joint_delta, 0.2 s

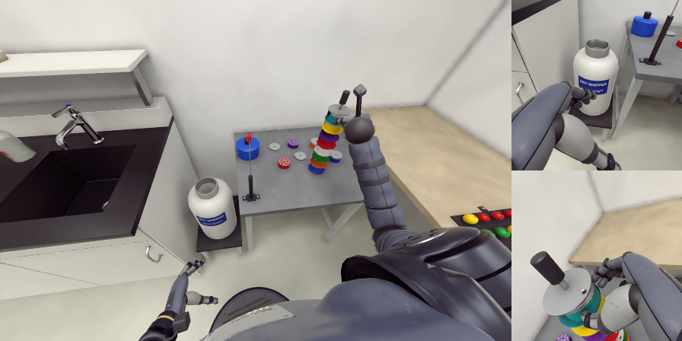R joints 10 36 17 116 -5 -81 107, 538 -552 769, 84 -12 -53, -14 -99 0, 45, tips 14 17 124, 24 76 125, 6 76 125, -10 41 66, -21 39 60. L joints -44 25 -21 134 -1 -33 59, 262 81 510, 11 -63 -77, -98 -18 0, 96, tips 15 12 123, 21 -106 124, 4 -106 125, -13 -107 122, -28 -104 102. Torso joints 726. Base. Head -21 49. Camera 123 -28 1135, 61 -24 -75, -36 -93 0

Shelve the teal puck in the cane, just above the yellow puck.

R513500491485497505500499t500500500i500500500m500500500r500500500l500500500 B500500500
